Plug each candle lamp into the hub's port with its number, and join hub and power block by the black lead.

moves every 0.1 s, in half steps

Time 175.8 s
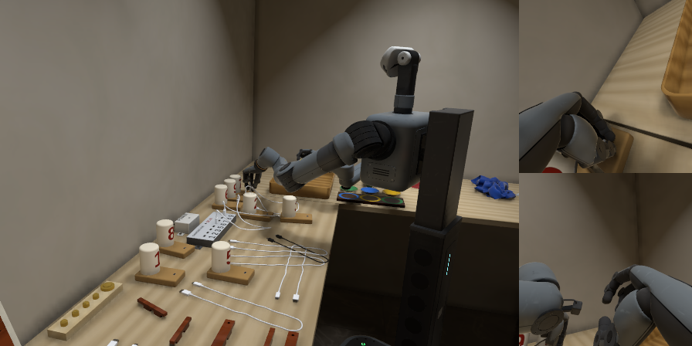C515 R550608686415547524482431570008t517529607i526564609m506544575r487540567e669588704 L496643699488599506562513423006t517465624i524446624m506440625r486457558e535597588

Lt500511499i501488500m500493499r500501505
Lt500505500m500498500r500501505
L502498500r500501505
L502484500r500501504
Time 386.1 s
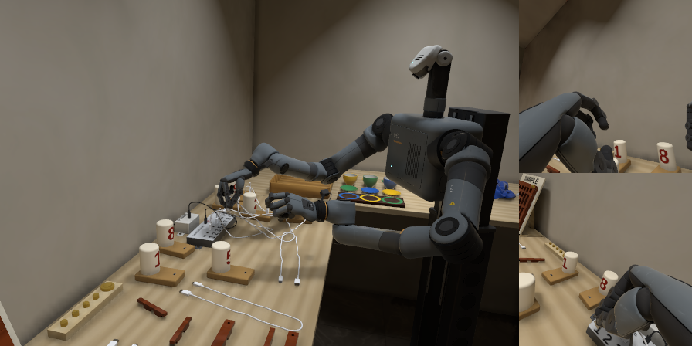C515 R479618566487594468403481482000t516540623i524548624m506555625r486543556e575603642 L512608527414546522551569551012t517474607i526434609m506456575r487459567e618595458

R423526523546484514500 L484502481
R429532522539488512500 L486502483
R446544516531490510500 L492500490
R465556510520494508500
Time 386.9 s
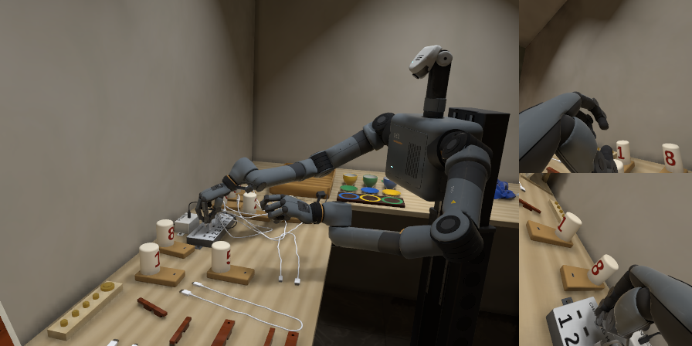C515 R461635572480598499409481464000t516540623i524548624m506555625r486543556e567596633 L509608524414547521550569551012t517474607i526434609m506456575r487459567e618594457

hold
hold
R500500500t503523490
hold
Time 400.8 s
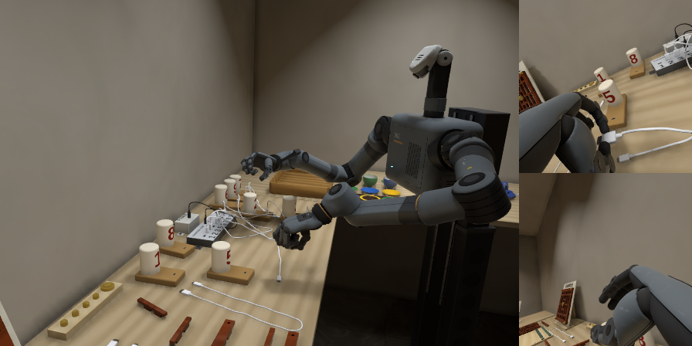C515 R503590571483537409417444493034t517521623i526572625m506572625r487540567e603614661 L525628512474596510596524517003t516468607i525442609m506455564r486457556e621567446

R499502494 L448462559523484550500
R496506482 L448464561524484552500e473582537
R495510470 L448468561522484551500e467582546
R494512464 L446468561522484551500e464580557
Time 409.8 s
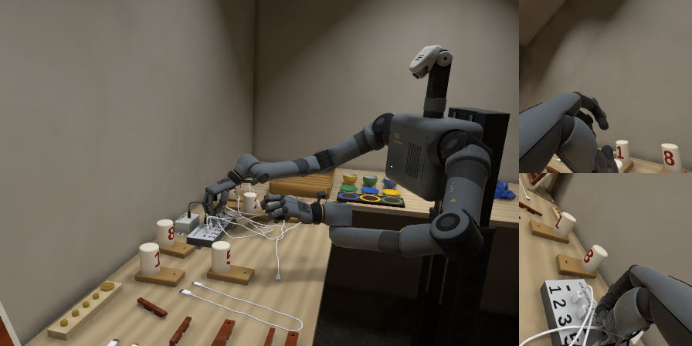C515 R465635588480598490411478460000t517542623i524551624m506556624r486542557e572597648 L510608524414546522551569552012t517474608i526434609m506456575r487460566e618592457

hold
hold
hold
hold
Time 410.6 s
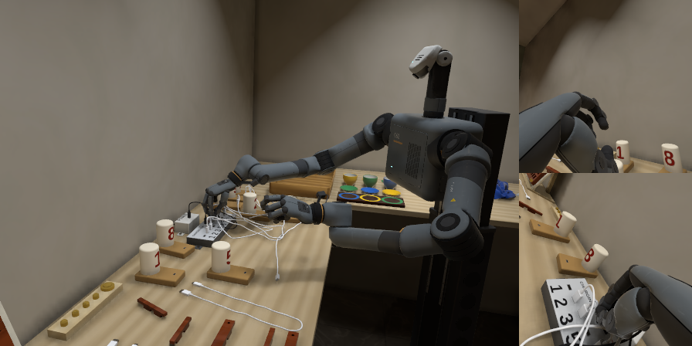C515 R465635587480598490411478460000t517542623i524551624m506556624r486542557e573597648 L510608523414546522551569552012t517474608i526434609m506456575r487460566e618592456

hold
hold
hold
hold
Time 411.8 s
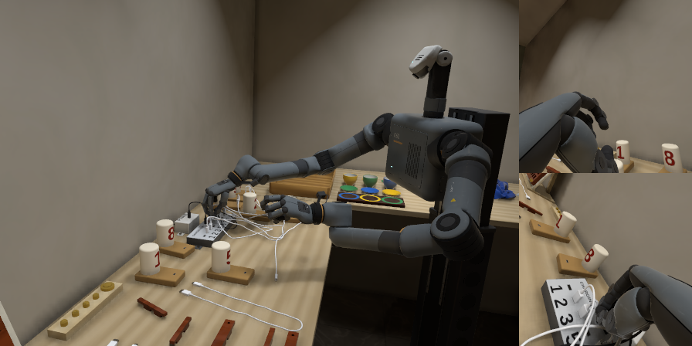C515 R465635587480598490411478460000t517542623i524551624m506556624r486542557e573597648 L510608523414546522551569552012t517474608i526434609m506456575r487460566e618592456

hold
hold
hold
hold
R504506499500498500500
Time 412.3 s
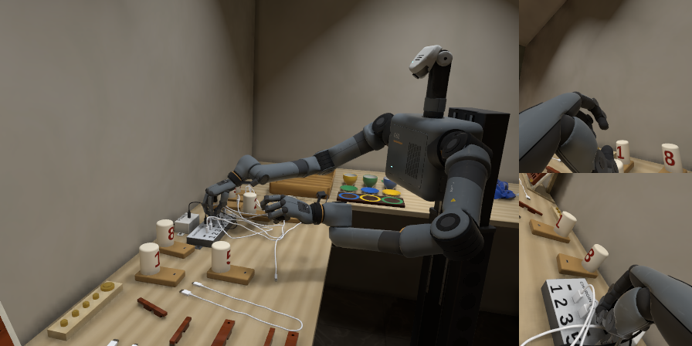C515 R465635587480598490411478460000t517542623i524551624m506556624r486542557e573597648 L510608523414546522551569552012t517474608i526434609m506456575r487460566e618592456

R506510499498496500500
R508514498498496500500
R508514498498496498500
R505514497
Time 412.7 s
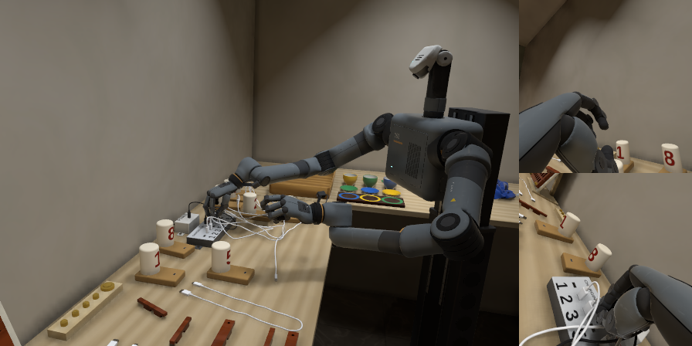C515 R466638587481597488412477458000t517542623i524551624m506556624r486542557e574598649 L510608523414546522551569552012t517474608i526434609m506456575r487460566e618592456

R502512500
R500514500
R500514500
R502516500
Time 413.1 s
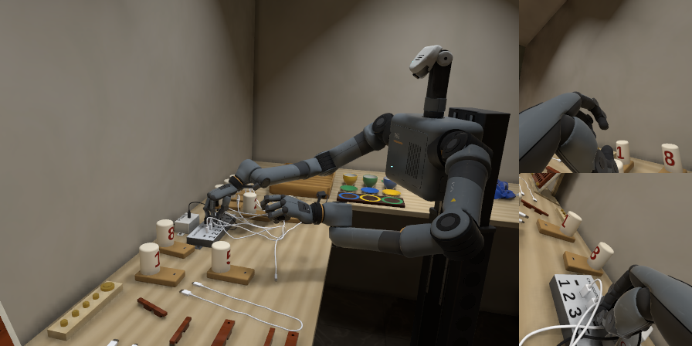C515 R466640587481597488412477458000t517542623i524551624m506556624r486542557e574599649 L510608523414546522551569552012t517474608i526434609m506456575r487460566e618592456

R502518500
hold
hold
hold
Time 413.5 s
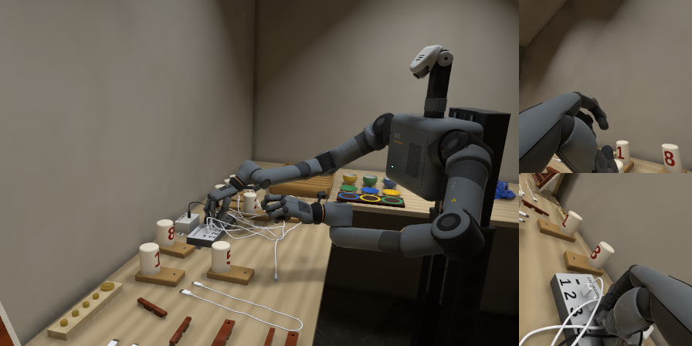C515 R467640587480597487412477458000t517542622i524551624m506556624r486542557e574599649 L510608523414546522551569552012t517474608i526434609m506456575r487460566e618592456

hold
hold
R500520500t504529485i499483492m500483491r500501500
R500526502t504530484i499482492
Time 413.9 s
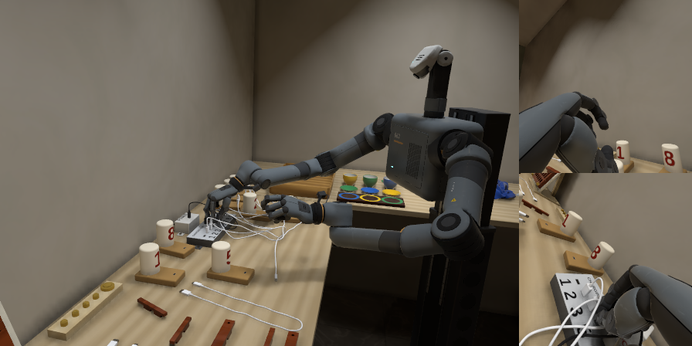C515 R467640587480597487413476458000t517542622i524551624m506556624r486542556e574599649 L510608523414546522551569552012t517474608i526434609m506456575r487460566e618592456

R502530502
R502534502t504531483
R500532502
hold
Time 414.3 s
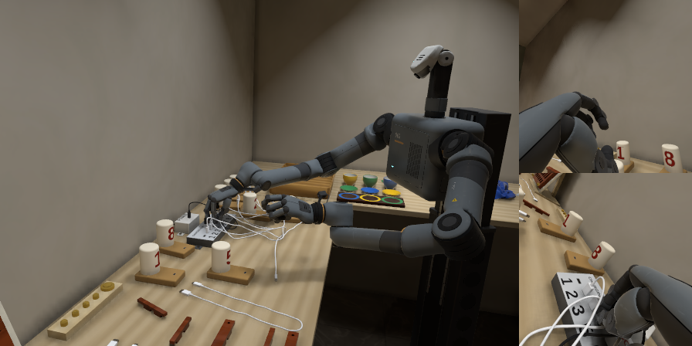C515 R467641587479597487413476458000t517542622i524551625m506556624r486543556e575600648 L510608523414546522550569552012t517474608i526434609m506456575r487460566e618592456

hold
R499540504t507538476i498477488m500478487
R499546504t507540474i498476487m500476486
R501552506t507540473i498475486
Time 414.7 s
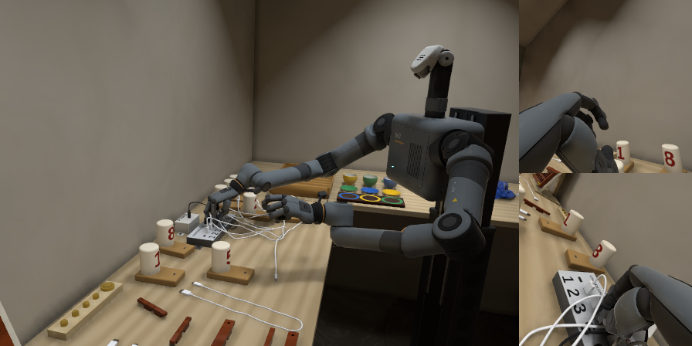C515 R467643587479597487413475457000t517543622i524550625m506556624r486543556e575600648 L510608523414546522550569552012t517474608i526434609m506456575r487460566e618592456

R499550506
hold
hold
hold
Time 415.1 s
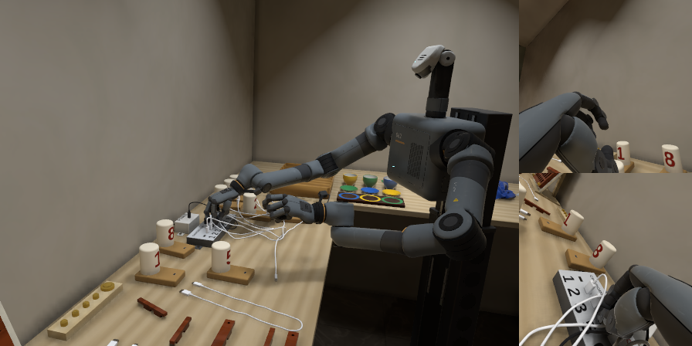C515 R467643587478597487413474457000t517544621i524551625m506557624r486543556e575601648 L511608523414546522550569552012t517474608i526434609m506456575r487460566e618592456

R495548507
R495544505
R497522503
R498500500t507538476i498476487m500476486
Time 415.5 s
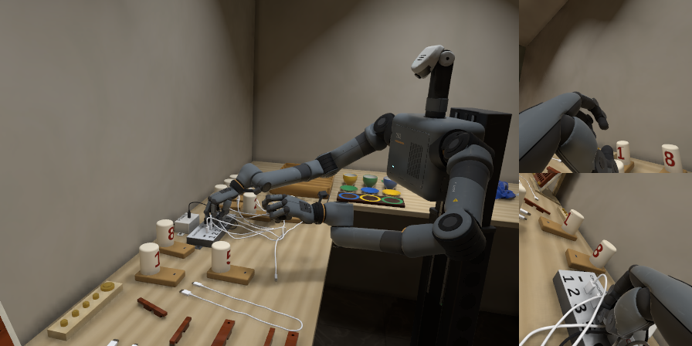C515 R467643587480597488413476457000t517544621i524550625m506557625r486543556e575600648 L510608523414546522550569552012t517474608i526434609m506456575r487460566e618592456

R498498500t505527485i499484491m500483490r500499502
R498498502t501505497i500503499m500496496r500497506
Rt500488502i501514501m500507500r500499507
Rt500485502i501516501m500507500r500498507
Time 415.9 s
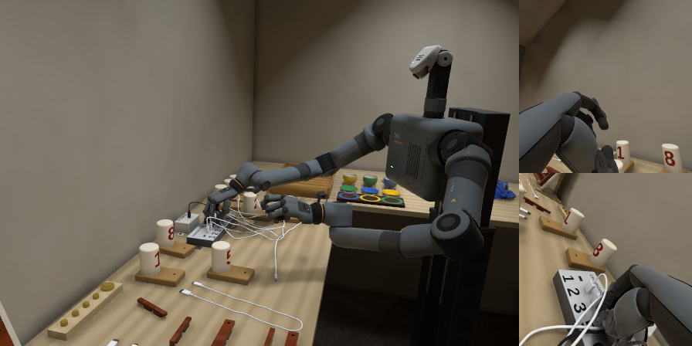C515 R467642587481597488412478457002t517539622i524555624m506561624r487541563e575600648 L510608523414546522551569552012t517474608i526434609m506456575r487460566e618592456

Rt499483502i501515500m500507500r500499505
Rt500487501i501513500
Ri501512501m500501501
Rm500499501
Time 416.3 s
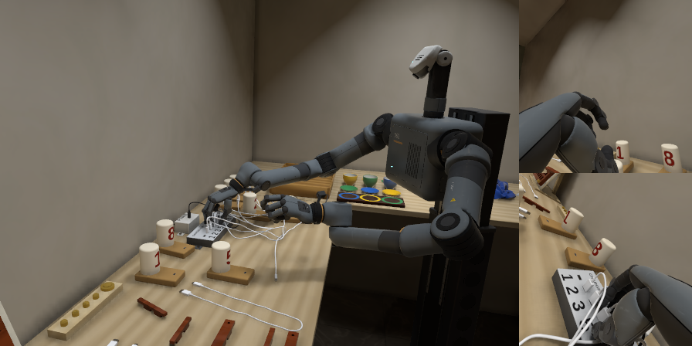C515 R467642588481597488412478458023t517525624i525563623m506566625r487540567e575600649 L510608524414546522551569552012t517474608i526434609m506456575r487460566e618592456

Rt499498500i501510502
R498498498t499500500i501510502
R498498500
R498496500t500502500i501509502m500500499
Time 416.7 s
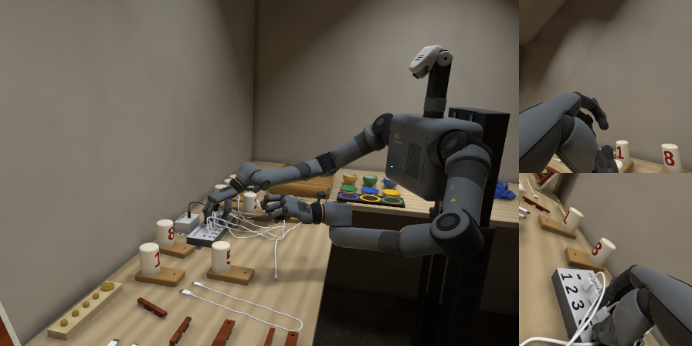C515 R467642588481597488412478457024t517525623i525566624m506565625r487540567e575600649 L510608523414546522551569552012t517474608i526434609m506456575r487460566e618592456

R498486498i501508502
R497468497t500502500i501507502
R497442497t500502501e491478514
R500426498t500503500i500503501e487472517
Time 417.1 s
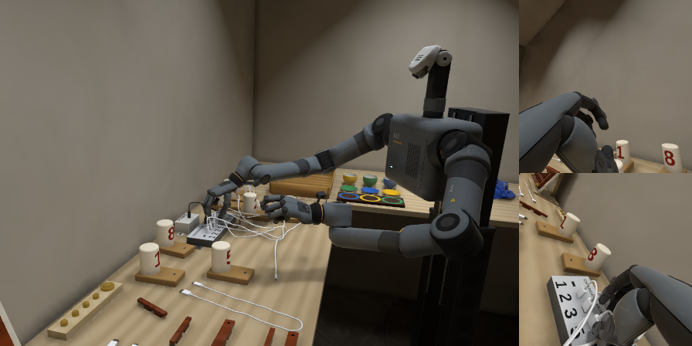C515 R466634588481597488412478458024t517527624i526571626m506565624r487540567e574598651 L509608523414546522551569552012t517474608i526434609m506456575r487460566e618592456

R502446498i500501500
Ri500496500
R500500500i499493499
hold
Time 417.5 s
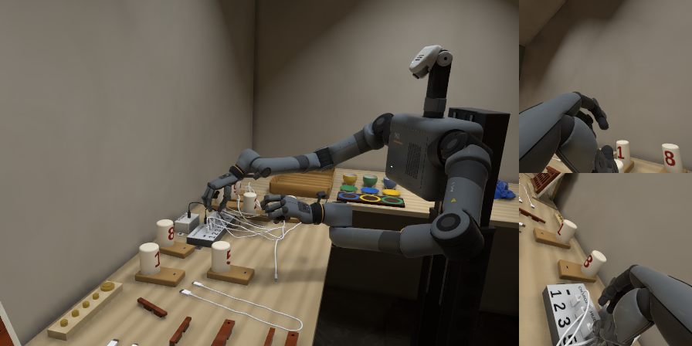C515 R467630588481597488412478457020t517529624i525567625m506565624r487540567e573595652 L510608523414546522551569552012t517474608i526434609m506456575r487460566e618592456

R500496500t500496500i500500499m500503500 L502502498500500498500t500499500i500503500
R500476500t500492500i501506499m500507500 L506514488495502489500t500500499i500502499
R502452500498500500500t500493500i501506500 L510528479491504479500t500496498i500505498m500500498r500500499
R513440495490500500500 L510534473489504470500t500499500i500501500m500500501r500500501e513468477
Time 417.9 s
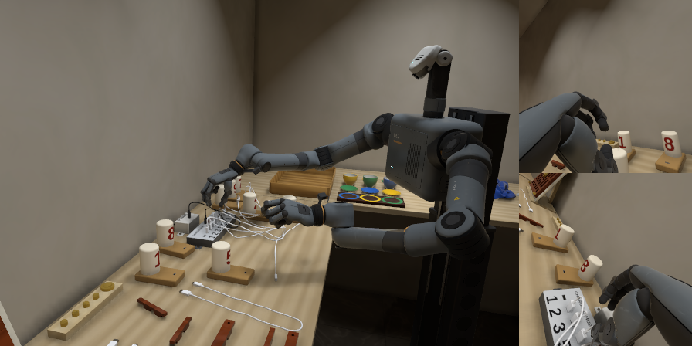C515 R467623588481597486412477458032t517522624i526571625m506571624r487540567e572594653 L511613520420556522559565548008t518472607i525437608m506456574r487460566e620590454

R526438490480498500500 L510536471486506464500t500497499i500503499m500500499r500500499e509458475
R538444487470496503500 L508534474485508460500t500500501i500499501m500500501r500500501e503452477
R544452486462496502500 L509534475484508456500
R551460480455494502500 L509532475482508455500i500498501
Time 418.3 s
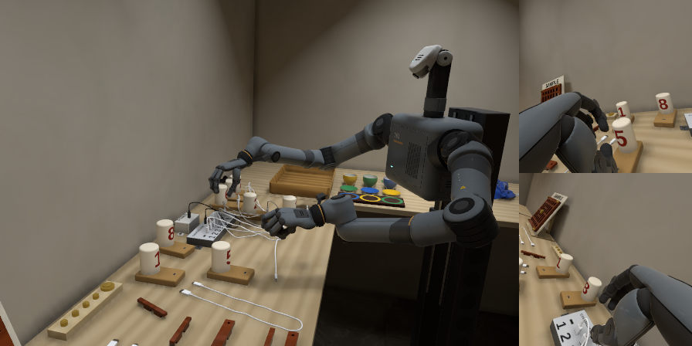C515 R475611584480591463414465463033t517521624i526572625m506572624r487540567e578595659 L513621514442580518579549538008t518471607i525437609m506456575r487460567e620581450

R554462478451494503500 L506536474481508453500
R554464478449494501500 L506538474483508453500
R554466478447492502500 L506538474483508453500
R554468478447494502500 L507536476484508456500
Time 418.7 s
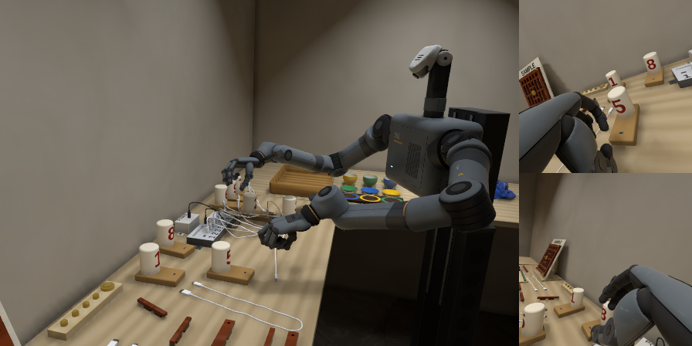C515 R487602578481570431416452475033t517521624i526572625m506572624r487540567e589603663 L516630508474596509593523528008t517471608i525436609m506456575r487460567e616572449

R556466477449494501500 L507538476485508460500e467468509
R554466478455494502500 L505540478486506464500e468476511
R552468476460496503500 L504542483489506470500e472488512
R546470477467496501500 L504546489492504481500
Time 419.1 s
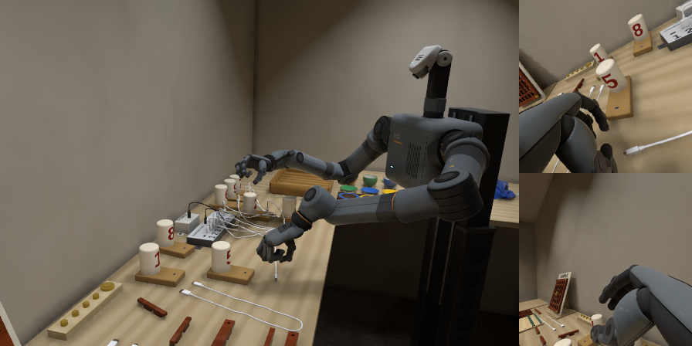C515 R499594573482543412417445490033t517521624i526572625m506572624r487540567e599611663 L518639504498600501598502522008t517471608i525436609m506456575r487460567e610567451

R539474481478496501500 L503546493496500493500
R524484488488498501500 L502530498499500496500
R509496496
L500500500
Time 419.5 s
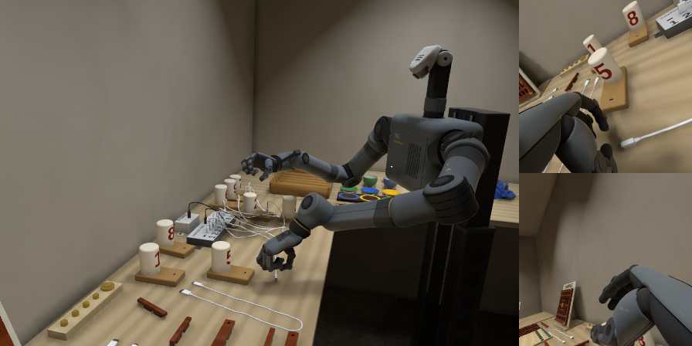C515 R503591571483536408418444493033t517521624i526572625m506572624r487540567e603614661 L518644503501600500598499521008t517471608i525436609m506456575r487460567e609569452

hold
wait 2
R502500498
hold
hold
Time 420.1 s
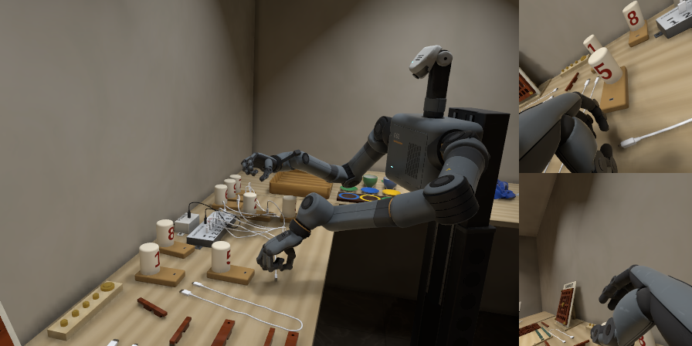C515 R503591571483537409418444493033t517521624i526572625m506572624r487540567e603614661 L518644503501600500598499521008t517471608i525436609m506456575r487460567e609569452

hold
L499516506500498500500
L500532510
L501538512500498502500
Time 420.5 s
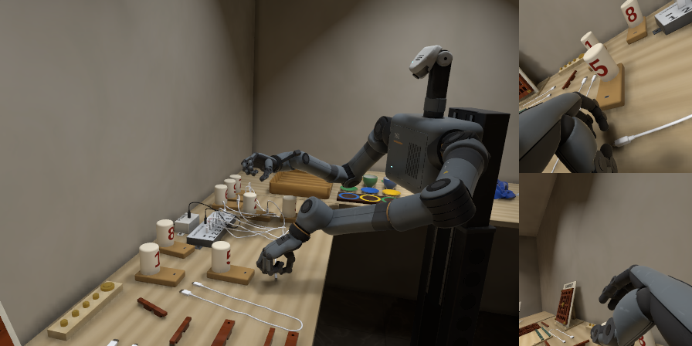C515 R503591571483537409418444493033t517521624i526572625m506572624r487540567e603614661 L518649505500600500597500522008t517471608i525436609m506456575r487460567e608572453

R500500498 L500534510
L502528508
L501520504
L500512500500498500500
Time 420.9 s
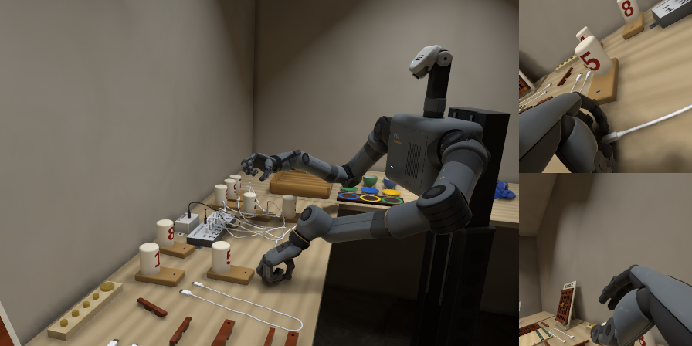C515 R503591570483537409418444493033t517521624i526572625m506572624r487540567e603614661 L518654506500600500597500523008t517471608i525436609m506456575r487460567e607576455

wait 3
L500502500
hold
L500504500
Lt500497500i500502500
Lt500495500i500505500
L500506500
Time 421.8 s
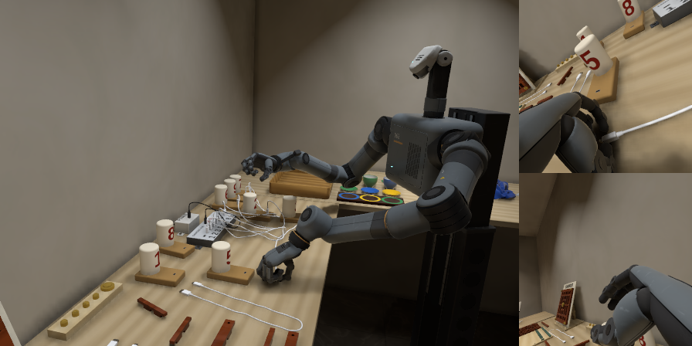C515 R503591570483537409418444493033t517521624i526572625m506572624r487540567e603614661 L518654506500600500597500524005t518469607i525438609m506456575r487460567e607576455

Li500504500
Li500504501
Lt500499501i500504501
Lt500498501i500504501
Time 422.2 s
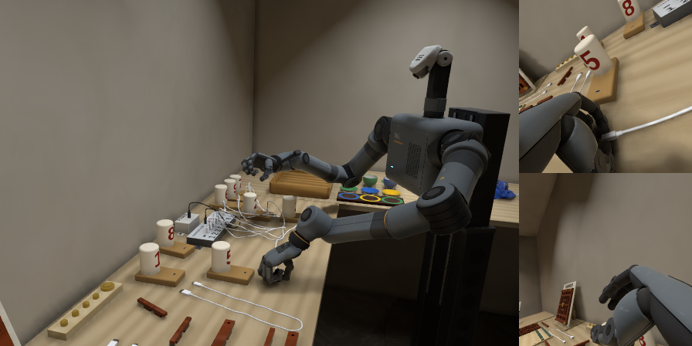C515 R503591570483537409418444493033t517521624i526572625m506572624r487540567e603614661 L518654506499600500597501524000t518466607i525444609m506456575r487460567e607577455

Lt500497500i500505500
Lt500499499i500501499
Lt501495498i500504497m500500498r500500498
Lt501492496i499507495m500500497r500500497
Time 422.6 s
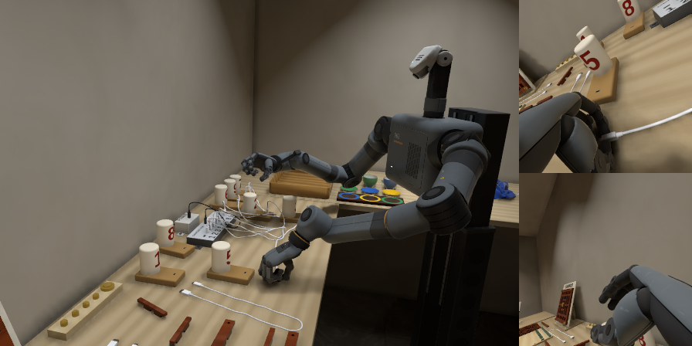C515 R503591570483537409418444493033t517521624i526572625m506572624r487540567e603614661 L518654506500600500597500524000t517465607i525445608m506456575r487460567e607577455

Lt501491496i499509495m500500497
R500500500 Lt501491496m500500497r500500497
Li499509495m500500497r500500497
Lt502491497m500500497r500500497
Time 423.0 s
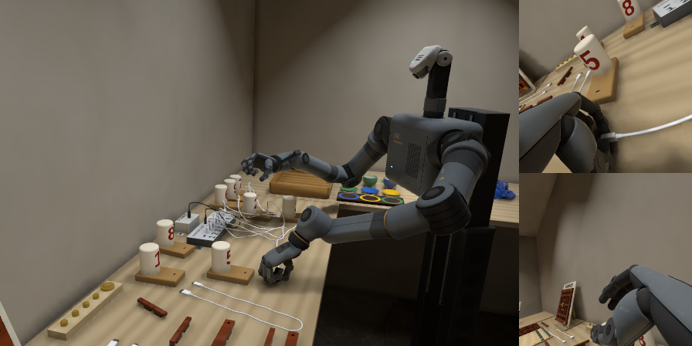C515 R503591570483537409418444493033t517521624i526572625m506572624r487540567e603614661 L518655506499600500597500524000t516464606i525446608m506456570r487459563e607577455

Lm500500497r500500497
hold
Lm500500497r500499497
hold
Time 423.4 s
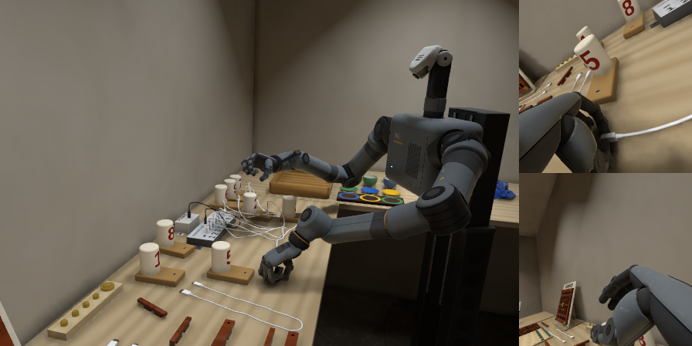C515 R503591570483537409418444493033t517521624i526572625m506572624r487540567e603614661 L518655506499600500597501524000t516463606i525446608m506456567r487459559e607577455

L502502500t503492497m500500497r500499498
L502490500
L502472500i499510495m500499498r500499499
L500446500
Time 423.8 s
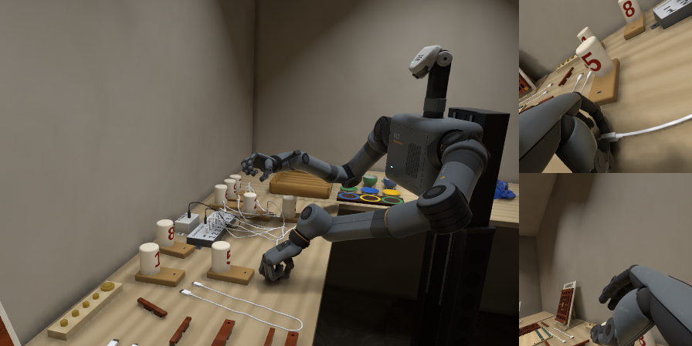C515 R503591570483537409418444493033t517521624i526572625m506572624r487540567e603614661 L518652506500600500597500524000t517464606i525446609m506456564r487458557e608575454

L497428503500500498500
L487414515506504490500
R500502498 L475408534514506480500e469446509
R497504488 L461416554520508469500e443450531
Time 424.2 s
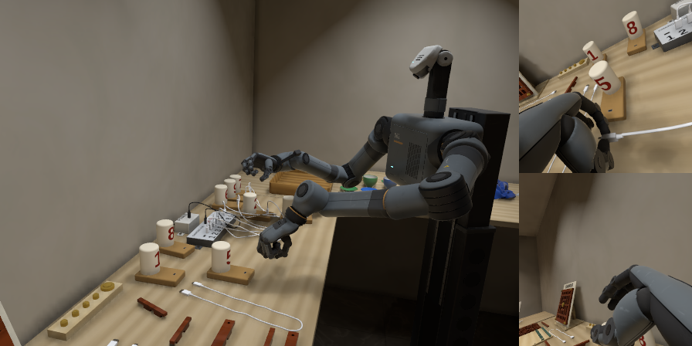C515 R503591570483537409418444493033t517521624i526572625m506572624r487540567e603614661 L516634510507600505597492521000t517464607i525446609m506455563r486457557e605566454

R495508479 L453430572523510464500e429466551
R493512469 L446438582526510461500
R492514463 L443442584526510459500
R493518459 L448446581523508464500
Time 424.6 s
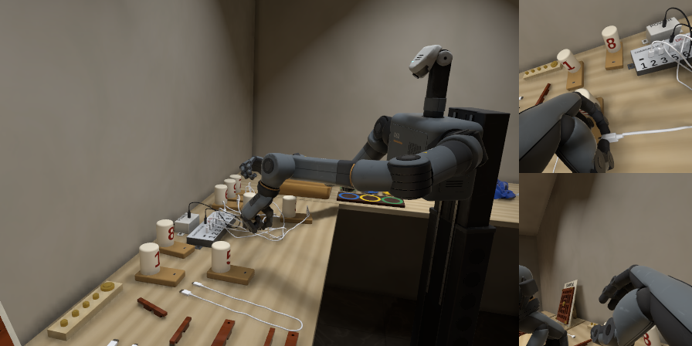C515 R502593564483537409418444493033t517521624i526572625m506572624r487540567e602617655 L505620527535591521592462510000t517464607i525446609m506455563r486457557e588561468

R492522457 L457452575521508473500
R493528461 L466462561516506480500
R497534466 L473470545510502488500
R496534474 L483482524505500495500
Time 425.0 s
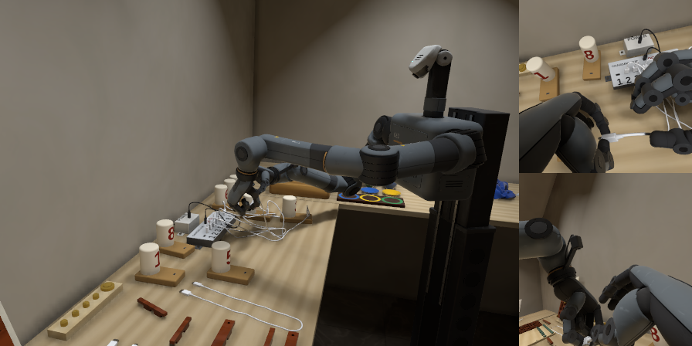C515 R500599556483537409418444493033t517521624i526572625m506572624r487540567e600620648 L498611541551581530585447500000t517464607i525446609m506455563r486457557e577559487

R498532480
R498530484
R499524486
R498514492
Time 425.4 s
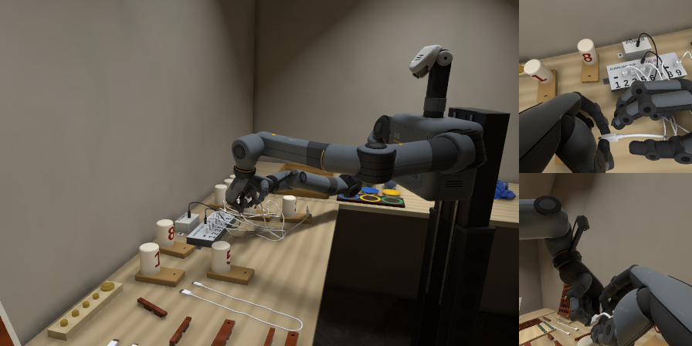C515 R500605552483536408418444493033t517521624i526572625m506572624r487540567e600620646 L498610542551580531584446500000t517464607i525446609m506455563r486457557e577559488

hold
hold
R500500502
R502500500502500498500t500503500i500497500m500498500
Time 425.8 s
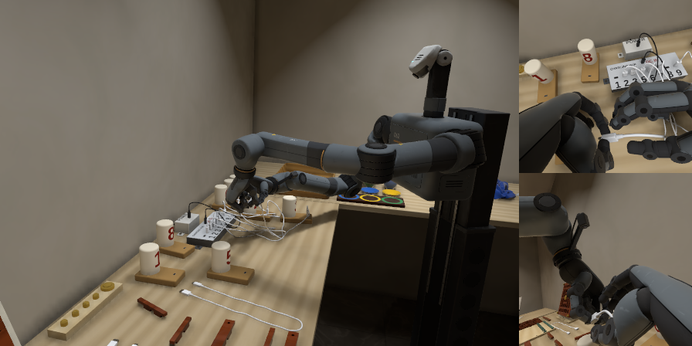C515 R499606551483537409417444493033t517522624i526572625m506572624r487540567e600620646 L498610542551580530585447500000t517464607i525446609m506455563r486457557e577559488

R503498495500508490500t500504500i500498500m500499500 L500500500500500498500
R502496491499516478500t501514498i499493499m500495499r500501498
R502494491499524467500t500501500i500499500m500500501r500501500e548538393 L502498500i499510493
R502494489500530463500t501510498i500494499m500495499r500500499e540524403
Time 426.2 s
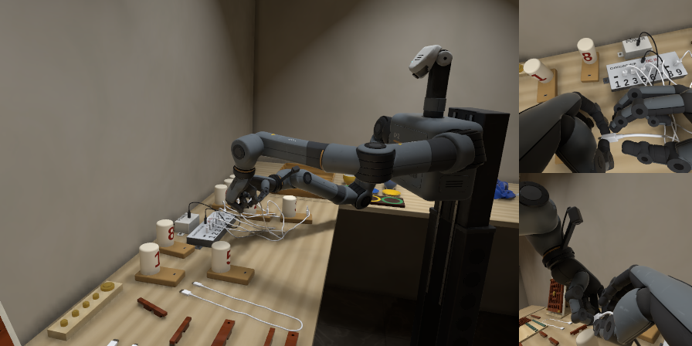C515 R500606550478540411408460505022t517529623i525567624m506569624r487541566e607627631 L498610542552580530584446500000t517464607i525446609m506455563r486457557e576559489

R502496491499532459500t499495501i500501501m500499501r500500501e527512418
R502494491497534458500i500501500e510502436
R500494492497532460500i500503500r500500501e495496458
R500496490498528466500e482492475
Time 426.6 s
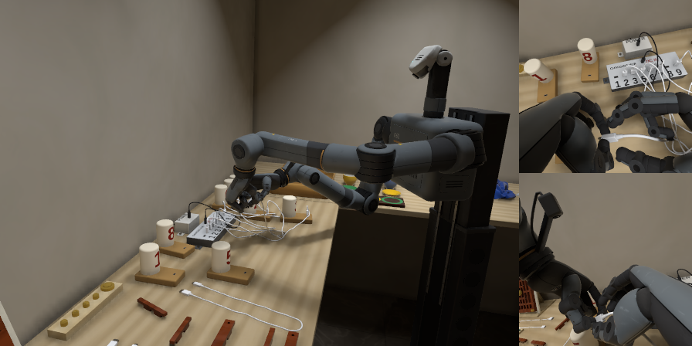C515 R499605549470546416405490528025t516526624i525568624m506568625r487540567e610628617 L498610542552580530584446500000t517464607i525446609m506455563r486457557e576559488

R499502488501520475500e480492484
R497502488500514484500t500504500i500498500m500496500e483494487
R498502492t500506500i500496500m500494500
R499500496500502498500t501506500m500494500
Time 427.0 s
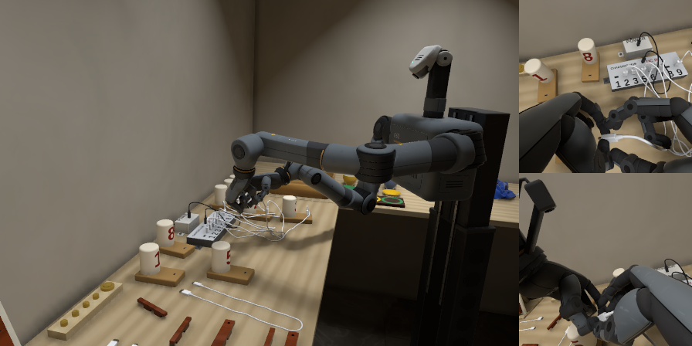C515 R499606547468550419407500536020t516528624i525565624m506563625r487540567e607627614 L497610542552580530584446500000t516464607i525446609m506455563r486457557e576559488

Rt501506499i500496500m500494499
Rt501507499i500496500m500494499
Ri500496501m500494500
Rt501506500i500496500m500495500
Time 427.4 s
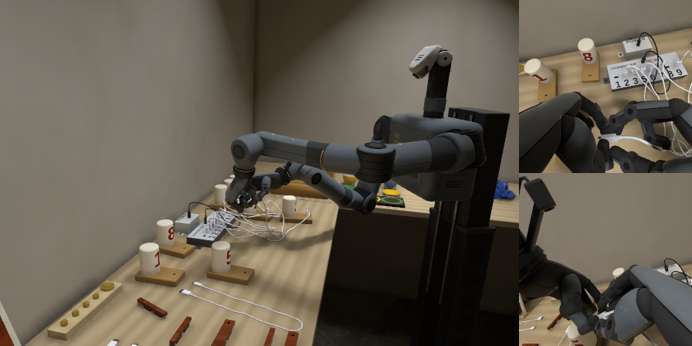C515 R499606547468550419407500537011t515531624i525561625m506557625r487540567e607627614 L497610542552580530584446500000t516463606i525446609m506455563r486457557e576559489

R498500500t502506500i499494500m500495500
Rt502507500i499494500m500501500
Rt502508500i499494500m500501500
Rt502510499i499493500
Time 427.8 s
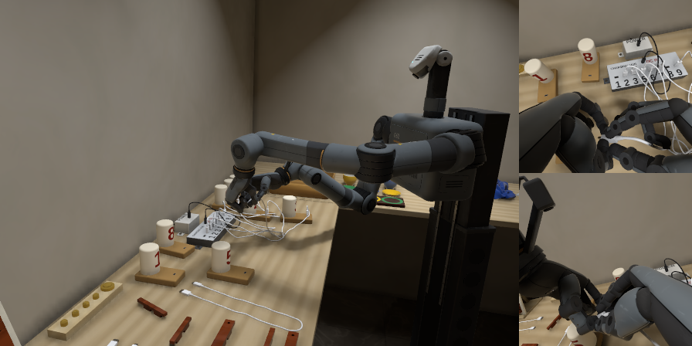C515 R499606547468550419407500536005t515533625i524555625m506556625r487540567e607627614 L497610542552580530584446500000t516463606i525446609m506455563r486457557e576559489

Rt502511499i499493499
Rt502508498i500497499m500498499
Rt503520494i499491497m500492497r500500499
Rt505531488i499485494m500486494r500500497 Lt505492497i499510492
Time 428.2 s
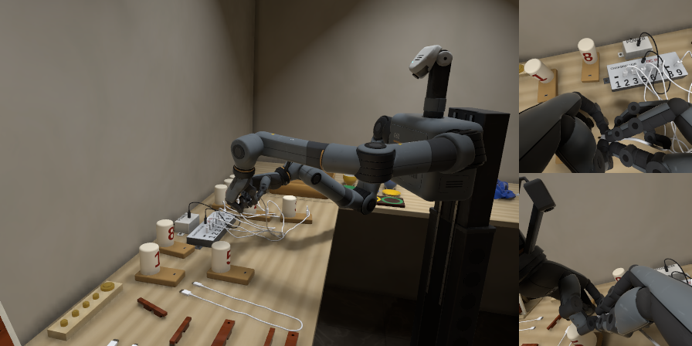C515 R499606547468550419407500536000t514535625i524551625m506554624r487540566e607627614 L497610542552580530584446500000t516463606i525446609m506455563r486457557e576559489

Rt507539482i499482492m500484492
Rm500484492r500500497
Rr500500497
hold
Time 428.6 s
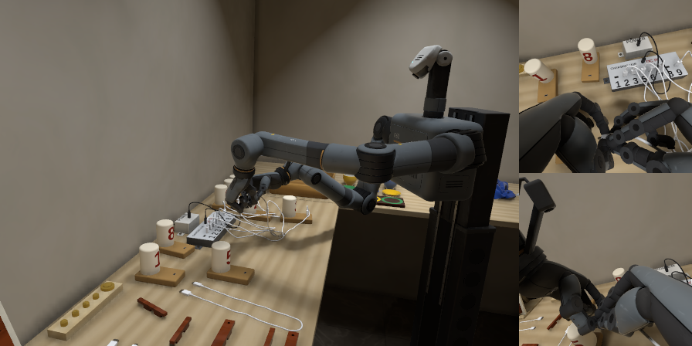C515 R499606547468550419407500536000t512538624i523545623m506555626r487541562e607627614 L497610542552580530584446500000t517463607i525446609m506455563r486457557e576559489

Rm500482490r500500497
hold
hold
Rr500501497
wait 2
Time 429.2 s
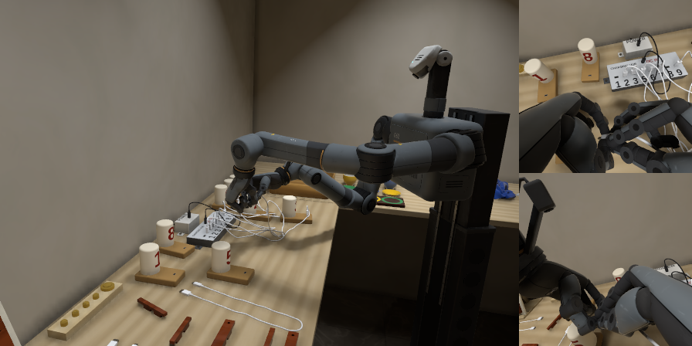C515 R499606547468550419407500537000t512538624i523545623m506555626r487542558e607627614 L497610542552580530584446500000t517463607i525446609m506455563r486457557e576559489

Rr500501498
hold
hold
hold
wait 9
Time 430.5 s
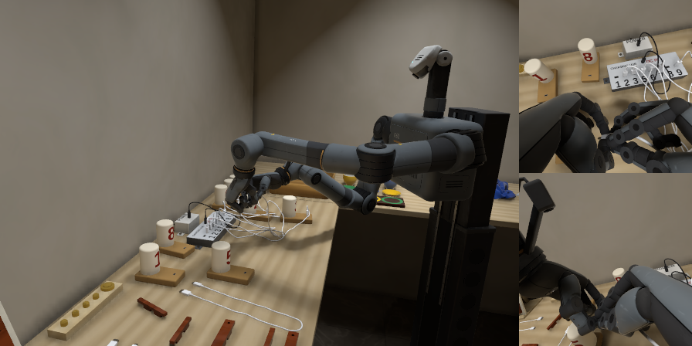C515 R499606547468550419407500537000t512538624i523545623m506555626r486542556e607627614 L497610542552580530584446500000t517464607i525446609m506455563r486457557e576559489

hold
hold
hold
hold
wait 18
